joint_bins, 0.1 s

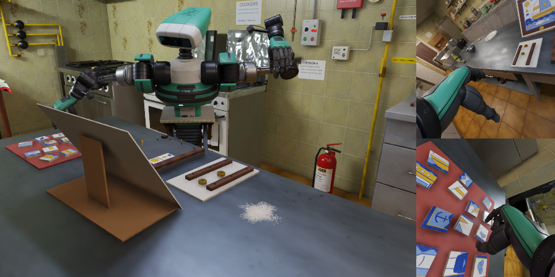R joints 121 116 -106 135 45 -99 63, 312 -524 73, -19 -17 -97, 58 -82 3, 36, tips 15 12 124, 15 81 125, 6 43 74, -10 40 66, -21 39 60. L joints 102 99 -46 126 96 -88 29, 379 366 307, 16 0 -99, -99 0 -16, 96, tips 15 12 123, 21 -106 124, 4 -106 125, -13 -107 122, -28 -104 102. Torso joints 218. Base. Camera 1627 68 468, -94 2 -34, 3 100 -1

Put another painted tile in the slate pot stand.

124 135 126 126 124 137 124 96 128 128 128 128 128 128 128 128 128 128 128 128 128 128 128 128 128 128 128 128 128 128 255 128 128 128 128 128 128 128 128 128 128 128 128 128 128 128 128 128 128 128
